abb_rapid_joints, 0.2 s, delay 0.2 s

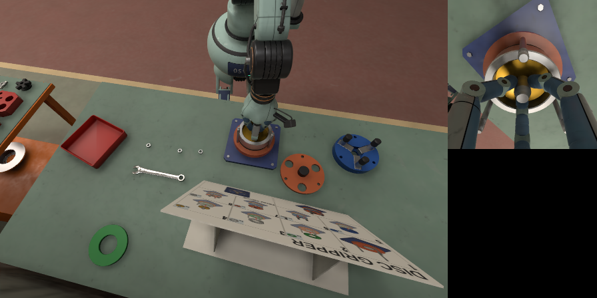R joints -1 21 104 0 45 73, 463 6 79, 0 0 -100, 30 -95 0, 16, tips 0 -16 146, 14 8 146, -13 7 146. Torso joints 224. Base. Camera 817 -82 614, -48 -1 -88, 1 100 -2
MoveAbsJ [-0.7,21.4,103.6,-0.2,45.1,73.1], vmax, fine, tool0;
g_MoveTo 16.0;
Set_thumb [0.0,-16.0,145.9];
Set_index [14.3,8.2,146.3];
Set_middle [-13.5,7.4,146.0];
Set_torso [224.0];
Set_base [0.0,0.0,0.0];

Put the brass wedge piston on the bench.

MoveAbsJ [-0.7,19.2,102.7,-0.2,48.1,73.1], vmax, fine, tool0;
g_MoveTo 1.0;
Set_thumb [0.0,-2.7,138.8];
Set_index [-5.7,-3.7,134.3];
Set_middle [5.5,-2.6,134.0];
